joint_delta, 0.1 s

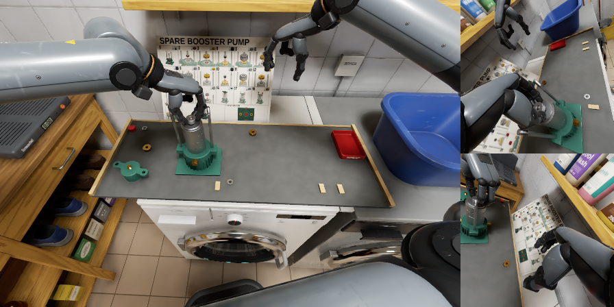R joints 52 82 -30 112 93 -71 8, 582 -256 276, 0 -1 -100, 81 58 -1, 67, tips 16 5 124, 27 88 125, 6 89 125, -13 41 67. L joints 97 65 -86 118 101 -43 7, 525 3 207, -1 0 -100, -41 91 0, 17, tips 17 -29 123, 25 -63 125, 6 -62 124, -13 -41 58. Torso joints 648. Base. Head -12 52. Camera 124 -16 547, 61 -13 -78, -21 -98 0

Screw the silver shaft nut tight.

R498502502501502501499501t500499500i500500500m500500500r500500500 L464489549476549466399485t502484495i499509498m500508497r500500500 B500500500
